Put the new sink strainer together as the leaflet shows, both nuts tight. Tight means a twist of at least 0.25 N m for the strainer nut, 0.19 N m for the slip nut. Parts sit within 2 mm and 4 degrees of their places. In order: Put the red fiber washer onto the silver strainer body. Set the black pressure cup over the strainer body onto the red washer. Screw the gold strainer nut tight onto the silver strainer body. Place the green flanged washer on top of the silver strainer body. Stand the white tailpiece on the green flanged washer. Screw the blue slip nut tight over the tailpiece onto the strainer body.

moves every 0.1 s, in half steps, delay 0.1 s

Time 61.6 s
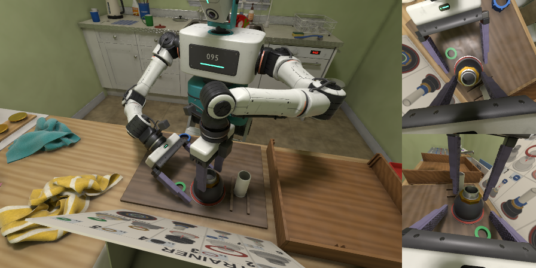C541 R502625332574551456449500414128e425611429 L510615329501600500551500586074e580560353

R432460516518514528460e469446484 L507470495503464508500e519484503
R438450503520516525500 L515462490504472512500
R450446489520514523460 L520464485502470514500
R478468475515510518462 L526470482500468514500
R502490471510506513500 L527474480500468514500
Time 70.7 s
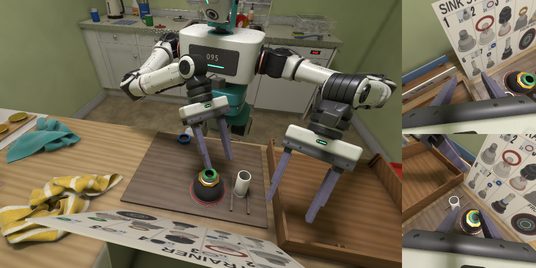C541 R518599332530580448413500450060e442580404 L552596295470583453415500553074e628563371

R561528501 L512504488
R538526497500498500500
R518518495
R508508497
hold
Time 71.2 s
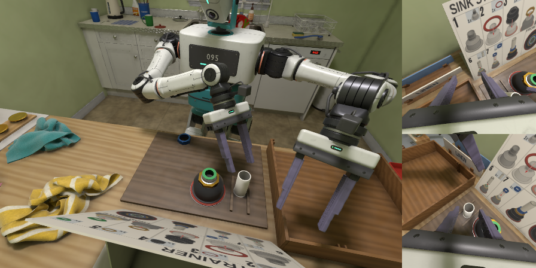C541 R533605332531579448414500448060e452582402 L555596292470583453415500553074e629562372

hold
hold
R500474500
R502454498
R505470493
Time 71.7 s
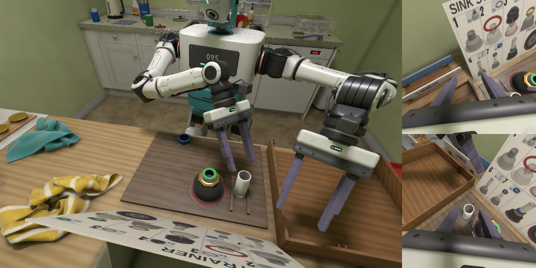C541 R533602332531579448414500448060e452581401 L555596292470583452415500553074e629562372

R510504484
R511542480e511526505
R512568482
R512572484
R510564484
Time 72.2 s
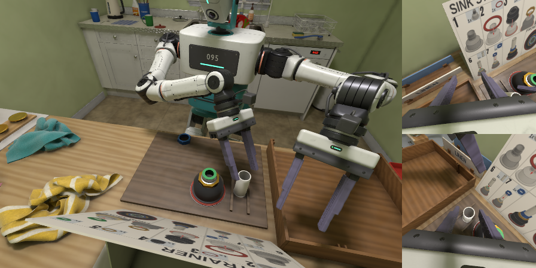C541 R535610328531579448414500448060e455582401 L555596292470583452415500552074e629562372

R508548487
R505534489
R505524493
R503520495
R502510498
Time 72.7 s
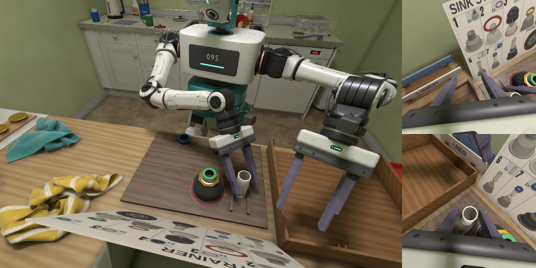C541 R538621325531579448414500448060e457588402 L555596292470583452415500553074e629562372

hold
hold
R500500500500500498472
hold
R500500498500500500500
hold
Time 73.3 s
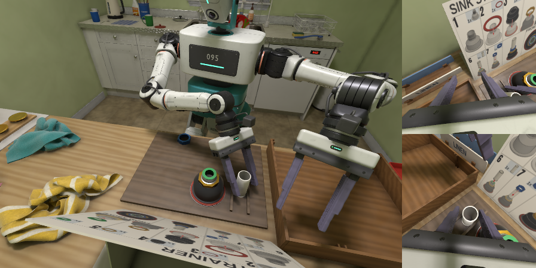C541 R538622325532579448414500448060e457589403 L555596292470583452415500553074e629562372

R500500500
hold
hold
R500500500500500500492
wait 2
R498476500
R492450501
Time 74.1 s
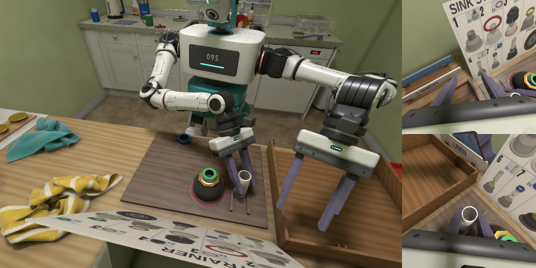C541 R537621325532579448414500448037e457588403 L555596292470583452415500553074e629562372

R480428501500502500500
R468420501
R452422501500504500500
R437432501e464476501
R425450501500502500500
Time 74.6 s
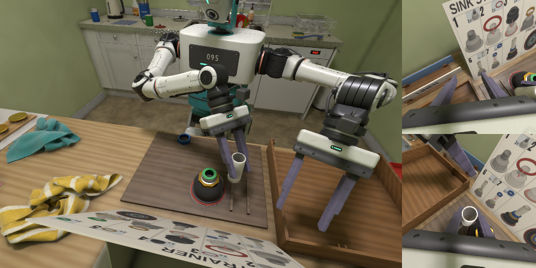C541 R528601325531579446413500450037e453579401 L555596292470583452415500553074e629562372

R421468501502502500500
R437490501
R460510500500502500500
R480514501
R492508499
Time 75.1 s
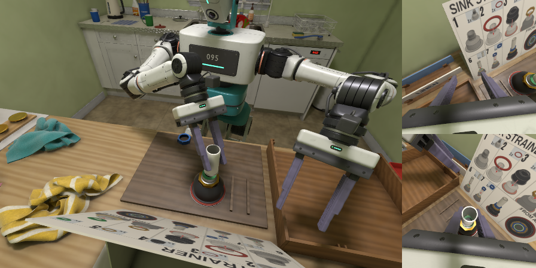C541 R512597325530579446412501452037e441579404 L555596292470583453415500553074e629562372

R498502500
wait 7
R502500500
hold
hold
hold
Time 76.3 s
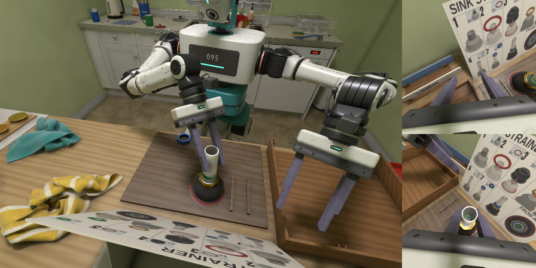C541 R512598325530579446412501452037e440579404 L555596292470583452415500553074e629562372

R500504500
R500508500
R500510500
R500508500
R500508498
R500506498
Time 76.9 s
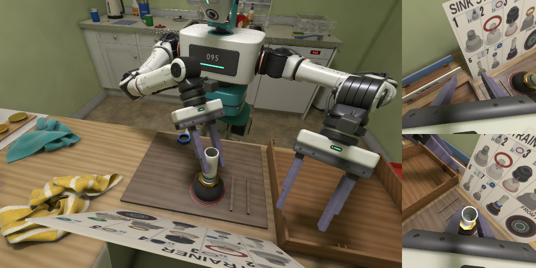C541 R512599325530579446412501452037e440581404 L555596292470583452415500553074e629562372

R498504500
hold
hold
R500502500
R500502500500500500521
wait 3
